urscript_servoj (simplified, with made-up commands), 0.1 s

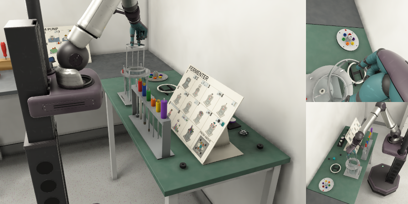R joints -7 37 58 97 -53 38 36, 403 413 313, -8 -8 -99, 64 76 -11, 46, tips 17 5 127, 16 89 128, 6 43 75, -10 40 66, -21 39 59. Torso joints 800. Base. Camera 33 -1090 711, 27 86 -43, 96 -30 0
servoj([-0.1143, 0.6430, 1.0109, 1.6904, -0.9196, 0.6708, 0.6356])
rq_move(132)
set_thumb([0.017, 0.005, 0.127])
set_index([0.016, 0.089, 0.128])
set_middle([0.006, 0.043, 0.075])
set_ring([-0.010, 0.040, 0.066])
set_little([-0.021, 0.039, 0.059])
set_torso([0.800])
set_base([0.000, 0.000, 0.0000])

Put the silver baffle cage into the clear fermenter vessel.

servoj([-0.1221, 0.6656, 0.9952, 1.6904, -0.9360, 0.6457, 0.6313])
rq_move(0)
set_thumb([0.017, -0.039, 0.109])
set_index([0.015, 0.131, 0.108])
set_base([0.000, 0.000, 0.0001])
